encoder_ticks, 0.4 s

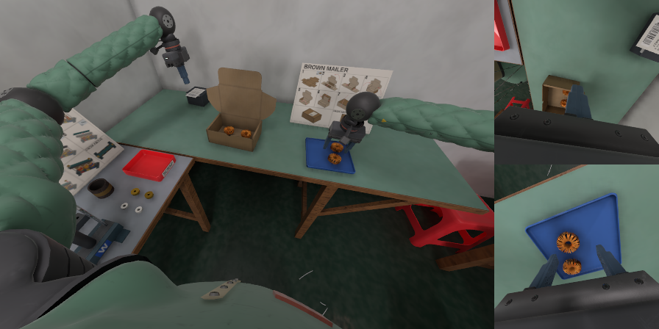R joints 91 54 -97 117 -102 80 -109, 723 -232 80, 17 -2 -98, 10 99 0, 72. L joints 83 57 -68 83 94 -102 -67, 856 467 241, -2 -18 -98, 100 -9 0, 0. Torso joints 594. Base. Camera 140 18 551, 65 15 -75, 22 -98 0
3083,2658,943,3377,884,2961,802,72,2997,2691,1277,2995,3114,888,1280,0,594,0,0,2048

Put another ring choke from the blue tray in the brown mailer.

3081,2676,943,3378,883,2960,786,72,2997,2690,1277,2994,3114,888,1279,0,594,0,0,2048
